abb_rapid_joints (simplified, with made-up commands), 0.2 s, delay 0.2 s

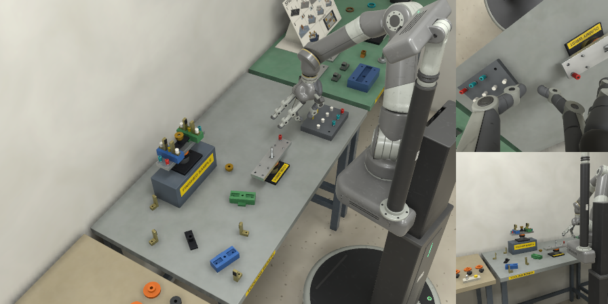R joints 65 21 57 124 -36 53 -74, 475 -92 155, 2 4 -100, 41 91 5, 21, tips 0 -23 176, 30 124 157, 0 21 178, -30 125 157. Torso joints 784. Base. Camera -455 1213 1494, 53 -49 -69, -72 -69 -6
MoveAbsJ [65.0,21.3,57.5,124.0,-35.5,52.9,-73.8], v10, fine, tool0;
g_MoveTo 21.2;
Set_thumb [0.0,-23.4,175.7];
Set_index [30.3,124.2,157.4];
Set_middle [0.0,21.1,178.1];
Set_ring [-30.3,124.8,156.8];
Set_torso [784.4];
Set_base [0.0,0.0,0.0];

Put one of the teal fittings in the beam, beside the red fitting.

MoveAbsJ [70.4,24.4,48.3,123.3,-39.4,50.2,-76.4], v400, fine, tool0;
g_MoveTo 21.4;
Set_thumb [0.0,-23.7,175.5];
Set_index [30.3,124.5,157.0];
Set_middle [0.0,21.1,178.2];
Set_ring [-30.3,124.9,157.4];
